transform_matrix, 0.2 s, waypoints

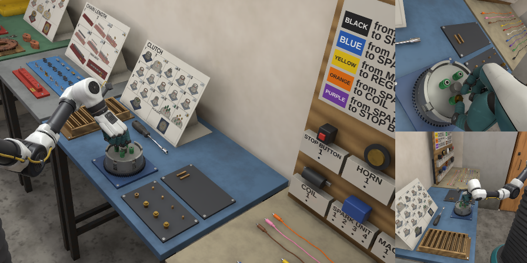R 537 -293 954, 1 7 -100, -12 -99 -7, 5, tips 17 32 106, 18 61 107, 6 44 71, -10 41 62, -22 40 56. Base. Camera -544 -845 1852, 80 20 -57, 28 -96 7
matrix: 0.993 -0.121 0.008 0.537 -0.122 -0.990 0.068 -0.293 -0.001 -0.068 -0.998 0.954; gripper: 0.005; thumb: 0.017 0.032 0.106; index: 0.018 0.061 0.107; middle: 0.006 0.044 0.071; ring: -0.010 0.041 0.062; little: -0.022 0.040 0.056
base: 0.000 0.000 0.000

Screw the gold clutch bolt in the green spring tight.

matrix: 0.995 -0.095 0.005 0.537 -0.096 -0.993 0.068 -0.293 -0.001 -0.069 -0.998 0.953; index: 0.019 0.060 0.107; middle: 0.006 0.044 0.073; ring: -0.010 0.040 0.063; little: -0.022 0.040 0.058
